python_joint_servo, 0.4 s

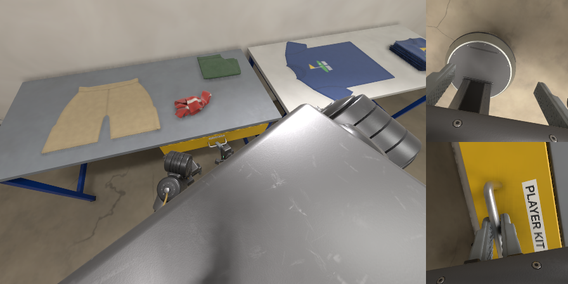R joints 9 27 -88 52 65 -15 -16, 440 -334 700, 94 -8 -33, 31 -13 94, 12. L joints 8 -8 -54 102 4 -113 51, 311 -61 872, 0 0 -100, 0 -100 0, 110. Torso joints 867. Base. Head -37 61. Camera 103 -41 1545, 38 -29 -88, -61 -79 0
right.servo_j([0.164, 0.465, -1.540, 0.913, 1.128, -0.267, -0.284])
right.gripper.move(0.012)
left.servo_j([0.136, -0.145, -0.951, 1.780, 0.068, -1.977, 0.895])
left.gripper.move(0.110)
torso.move(0.867)
base.move(0.000, 0.000, 0.000)
head.move(-0.654, 1.065)

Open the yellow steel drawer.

right.servo_j([0.122, 0.462, -1.548, 0.952, 1.181, -0.270, -0.324])
right.gripper.move(0.000)
left.servo_j([0.135, -0.144, -0.952, 1.782, 0.068, -1.977, 0.896])
